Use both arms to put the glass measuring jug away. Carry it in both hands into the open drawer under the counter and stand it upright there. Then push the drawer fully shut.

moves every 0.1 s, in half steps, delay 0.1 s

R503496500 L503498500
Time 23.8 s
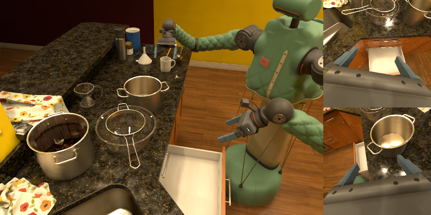C538 R506665585486568428403507525110e573696713 L561661419432568527545510588110e709679377

R503494500 L503494500
R503486500e494482500 L503488500e493494501
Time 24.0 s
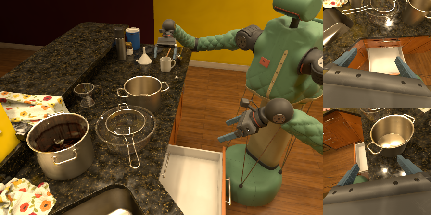C538 R506665586486568428403507525110e573696713 L561661419432568527545510588110e709679377

R504476499e494470500 L504476499e494482502
R504466499e496460501 L504466499e496472501
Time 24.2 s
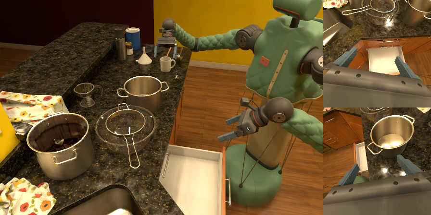C538 R505664586486568428403507525110e573695713 L561660419432568527545510588110e708678377

R504458499e493452501 L504458499e493464501
R503448500e490444501 L503450500e490460501
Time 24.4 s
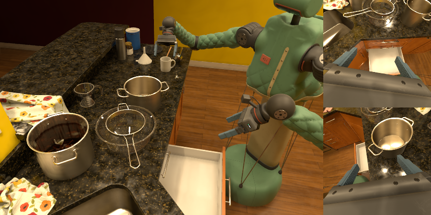C538 R506660585486568428403507525110e573692713 L561656419432568527545510588110e709675377

R503440500e489438502 L503442500e487456501
R503444500e490442501 L503446500e489456499
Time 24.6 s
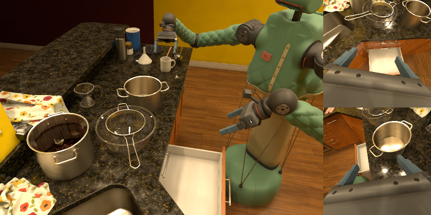C538 R506654586486568428403507525110e573687713 L561650419432568527545510588110e708670377

R503450500e493446501 L504450499e492458499
R504454499e493448501 L504454499e493460501
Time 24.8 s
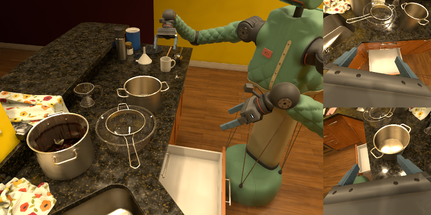C538 R505648586486568428403507525110e572679713 L561644419432568527545510588110e708663377

R504458499e496450501 L504458499e493464501
R504456499e494450500 L503456500e493462501
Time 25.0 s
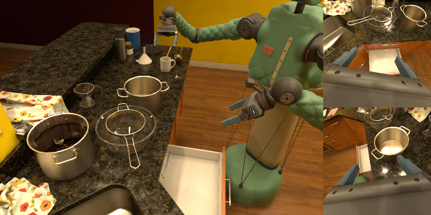C538 R506644585486568428403507525110e572677713 L561640419432568527545510588110e708660377

R503454500e494448500 L503454500e491462502
R503452500e493446501 L504454499e491460502
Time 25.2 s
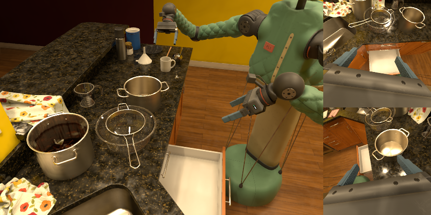C538 R506640585486568428403507525110e572672713 L561636419432568527545510588110e708656377

R506452500e493446501 L504454499e493460501
R506456500e493450501 L504456499e493462501
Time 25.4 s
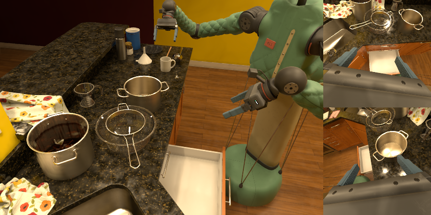C538 R505635586486568428403507525110e572667713 L561631419432568527545510588110e708651377

R504458499e494452500 L503460500e491466502
R503454500e493448501 L503456500e490462501
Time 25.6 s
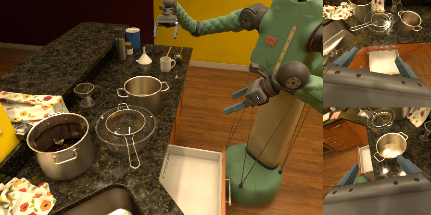C538 R506631586486568428403507525110e573663713 L561627419432568527545510588110e708647377

R503454500e493446501 L503454500e490462501
R504456499e493448501 L504456499e493462501
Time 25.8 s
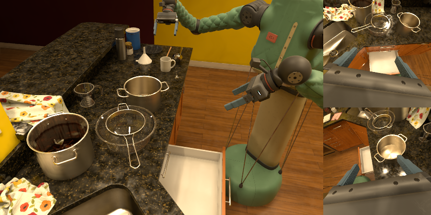C538 R506625586486568428403507525110e572656713 L561621419432568527545510588110e708640377

R504456499e493448501 L504456499e493462501
R504456499e493450501 L504456499e493462501
